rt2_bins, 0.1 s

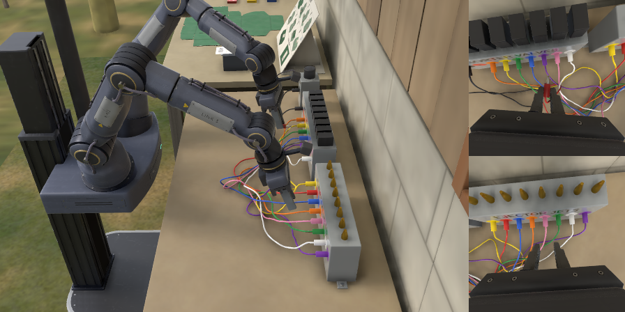R 589 -361 943, 34 0 -94, 0 -100 0, 27. L 579 -9 952, 27 -3 -96, -22 -97 -3, 12. Base. Camera 509 -1261 1741, -5 81 -59, 100 3 -4

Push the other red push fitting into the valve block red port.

0 128 128 128 128 128 128 191 129 145 126 126 129 140 255 128 128 128
